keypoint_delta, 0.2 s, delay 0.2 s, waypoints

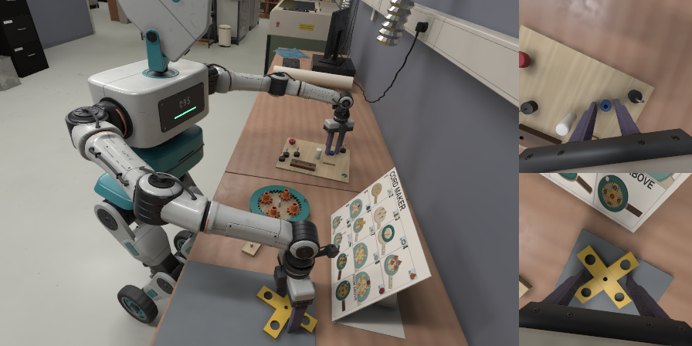R 125 708 398, 0 100 0, 19 0 -98, 98. L 404 706 1181, 0 100 0, 95 0 30, 40. Base. Camera 730, 5 59 81, 100 -8 0

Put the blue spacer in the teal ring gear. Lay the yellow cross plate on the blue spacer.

R500500501506501466493501533 L500500500462501488538501512 B500500500
